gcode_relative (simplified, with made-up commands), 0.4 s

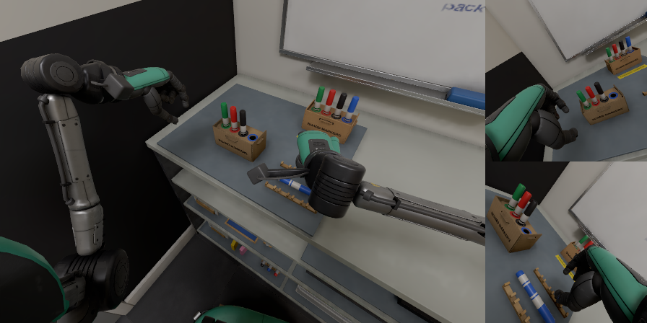R 475 -14 105, 34 -1 -94, 93 14 34, 19, tips 15 23 124, 15 70 126, 6 44 74, -10 40 66, -22 39 59. L 483 279 197, 26 -21 -94, -93 20 -31, 18, tips 15 -24 125, 15 -70 126, 6 -43 74, -10 -40 66, -21 -39 60. Base. Head 16 42. Camera 138 23 481, 62 20 -76, 26 -96 -4

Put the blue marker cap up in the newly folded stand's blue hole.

T1 G91 G1 X-16.9 Y-37.2 Z-17.7 A10.3 B15.7 C-17.4 S18.4
T2 G91 G1 X0.0 Y0.0 Z0.0 A0.0 B0.0 C0.0 S17.9
